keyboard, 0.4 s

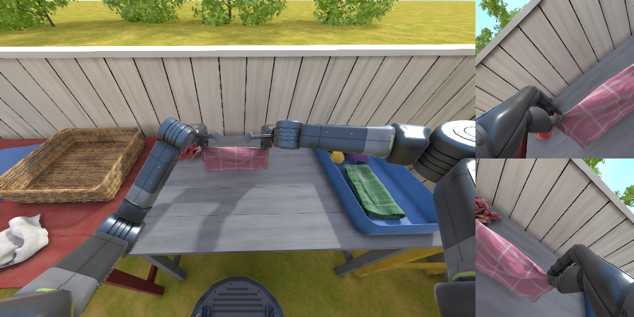R 106 420 483, -2 97 24, -7 -24 97, 0, tips 14 38 125, 22 51 126, 5 53 126, -13 47 122, -28 49 110. L -134 415 482, 2 97 24, -6 24 -97, 0, tips 18 -43 124, 23 -56 127, 5 -46 123, -13 -47 121, -28 -49 109. Base. Head 0 43. Camera 1382, 0 71 70, 100 0 0

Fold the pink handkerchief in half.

-
